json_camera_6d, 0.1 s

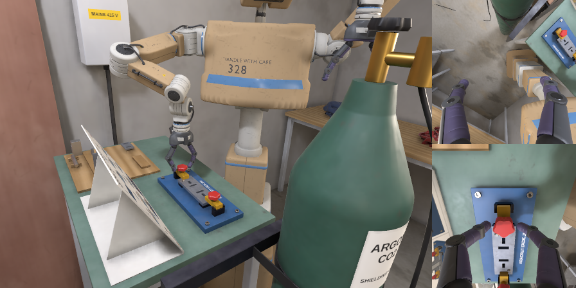R -130 85 1021, -4 92 39, 84 -18 51, 47, tips 0 -32 146, 0 32 147. L 387 -187 756, -4 92 39, -98 -11 15, 126, tips 0 75 146, 0 -74 147. Base. Camera 560, 4 -92 -39
{"right": {"position": [-0.130, 0.085, 1.021], "rotation": [-0.538, -0.343, 0.770, 0.842, -0.180, 0.508], "gripper": 0.047, "thumb": [0.000, -0.032, 0.146], "index": [0.000, 0.032, 0.147]}, "left": {"position": [0.387, -0.187, 0.756], "rotation": [-0.182, 0.376, -0.909, -0.983, -0.107, 0.152], "gripper": 0.126, "thumb": [0.000, 0.075, 0.146], "index": [0.000, -0.074, 0.147]}, "base": [0.000, 0.000, 0.000]}

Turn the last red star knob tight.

{"right": {"position": [-0.131, 0.085, 1.021], "rotation": [-0.883, -0.211, 0.420, 0.468, -0.328, 0.820], "gripper": 0.048, "thumb": [0.000, -0.032, 0.146], "index": [0.000, 0.032, 0.147]}, "left": {"position": [0.387, -0.187, 0.756], "rotation": [-0.181, 0.376, -0.909, -0.983, -0.106, 0.152], "gripper": 0.126, "thumb": [0.000, 0.075, 0.146], "index": [0.000, -0.074, 0.147]}, "base": [0.000, 0.000, 0.000]}
